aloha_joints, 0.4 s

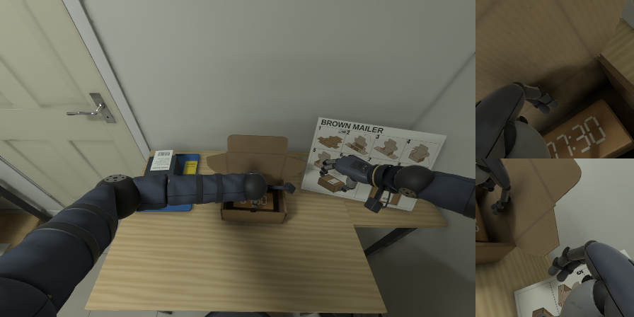R joints 80 79 -108 113 58 -15 12, 509 -308 191, 27 4 -96, 75 61 24, 50, tips 15 14 124, 24 79 125, 6 79 125, -10 40 66, -21 39 59. L joints 60 9 -94 86 24 -75 85, 526 -63 88, 0 0 -100, -100 6 0, 83, tips 15 2 125, 24 -95 125, 7 -96 125, -10 -40 66, -21 -39 60. Torso joints 786. Base. Head 0 48. Camera 129 0 716, 67 0 -74, 0 -100 0
[1.055, 0.156, -1.634, 1.505, 0.410, -1.301, 1.490, 0.86, 0.015, 0.002, 0.125, 0.024, -0.095, 0.125, 0.007, -0.096, 0.125, -0.010, -0.040, 0.066, -0.021, -0.039, 0.060, 1.396, 1.377, -1.877, 1.968, 1.018, -0.264, 0.206, 0.52, 0.015, 0.014, 0.124, 0.024, 0.079, 0.125, 0.006, 0.079, 0.125, -0.010, 0.040, 0.066, -0.021, 0.039, 0.059, 0.786, 0.000, 0.000, 0.000, -0.002, 0.836]

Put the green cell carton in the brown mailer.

[1.069, 0.174, -1.623, 1.537, 0.429, -1.315, 1.473, 0.97, 0.015, 0.011, 0.123, 0.023, -0.101, 0.125, 0.006, -0.105, 0.125, -0.010, -0.040, 0.066, -0.021, -0.039, 0.060, 1.396, 1.377, -1.876, 1.969, 1.014, -0.265, 0.209, 0.52, 0.015, 0.014, 0.124, 0.023, 0.079, 0.125, 0.006, 0.080, 0.126, -0.010, 0.040, 0.066, -0.021, 0.039, 0.059, 0.787, 0.000, 0.000, 0.000, -0.004, 0.838]
